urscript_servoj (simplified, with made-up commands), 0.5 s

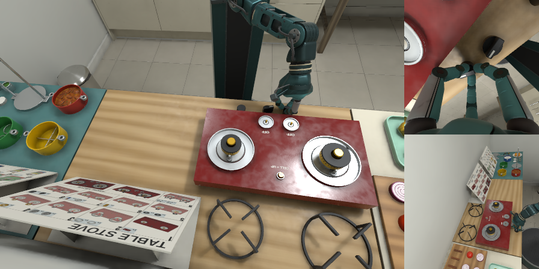R joints -27 -12 109 -20 -62 -149, 352 104 28, 0 0 -100, -100 0 0, 12, tips 0 -14 152, 11 7 153, -13 8 153. Torso joints 829. Base. Camera 789 -173 654, -50 -4 -87, 7 99 -8
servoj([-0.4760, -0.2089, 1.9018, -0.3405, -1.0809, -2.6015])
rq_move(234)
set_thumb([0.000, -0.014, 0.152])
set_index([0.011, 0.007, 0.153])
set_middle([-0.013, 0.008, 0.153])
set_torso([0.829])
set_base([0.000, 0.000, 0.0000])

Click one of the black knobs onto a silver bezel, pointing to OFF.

servoj([-0.4743, -0.2090, 1.9211, -0.3361, -1.0982, -2.6109])
rq_move(255)
set_thumb([0.000, -0.003, 0.146])
set_index([-0.003, -0.001, 0.143])
set_middle([0.003, -0.002, 0.142])
set_base([0.000, 0.000, 0.0003])
